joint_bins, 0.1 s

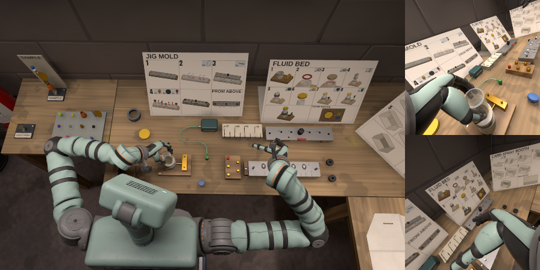R joints 3 87 68 129 -140 135 -102, 382 -394 279, 62 50 -60, 32 -87 -39, 81, tips 13 -10 103, 18 89 104, 3 90 105. L joints 88 48 -51 136 90 -91 117, 382 -37 120, -17 -41 -90, -90 43 -2, 35, tips 12 -14 104, 20 -62 105, 5 -62 105. Torso joints 155. Base. Camera 43 -186 1187, 38 1 -93, 1 -100 0

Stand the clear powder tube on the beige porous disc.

128 128 128 128 128 128 128 255 128 128 128 128 128 128 128 128 128 127 128 127 128 126 128 128 63 128 128 128 128 128 128 128 128 128 128 128 128 128
